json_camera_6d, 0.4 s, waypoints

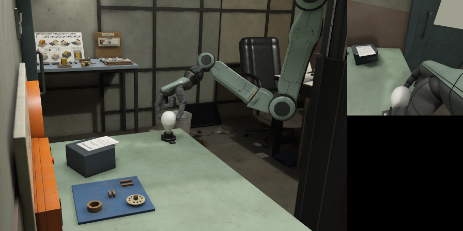R -18 1 1340, -10 99 -13, -98 -8 16, 34, tips 25 19 149, 21 91 150, 8 54 76, -13 51 67. Base. Camera 490, 2 -96 -29
{"arm": {"position": [-0.018, 0.001, 1.340], "rotation": [-0.149, -0.147, -0.978, -0.984, -0.076, 0.161], "gripper": 0.034, "thumb": [0.025, 0.019, 0.149], "index": [0.021, 0.091, 0.150], "middle": [0.008, 0.054, 0.076], "ring": [-0.013, 0.051, 0.067]}, "base": [0.000, 0.000, 0.000]}

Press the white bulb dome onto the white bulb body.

{"arm": {"position": [-0.018, 0.002, 1.341], "rotation": [-0.150, -0.146, -0.978, -0.984, -0.073, 0.162], "gripper": 0.056, "thumb": [0.020, 0.004, 0.149], "index": [0.019, 0.109, 0.150], "middle": [0.008, 0.052, 0.087], "ring": [-0.013, 0.048, 0.077]}, "base": [0.000, 0.000, 0.000]}
